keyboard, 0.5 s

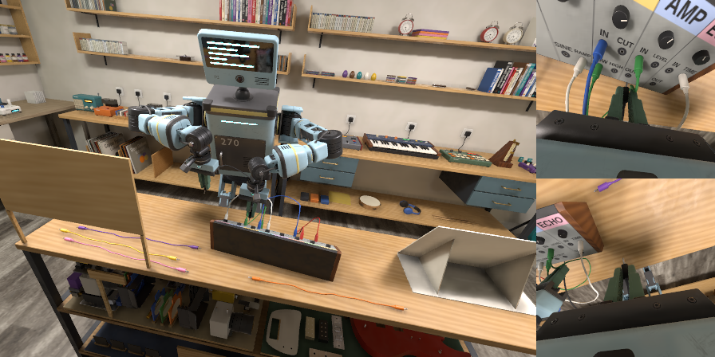R -209 507 853, 3 99 16, -96 -2 27, 11. L -22 609 825, -9 100 -1, -99 -9 13, 11. Base. Camera 719, 4 47 88, 100 -8 0

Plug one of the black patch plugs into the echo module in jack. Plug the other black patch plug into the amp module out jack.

R> x11 L> a5 f24 s16 x11
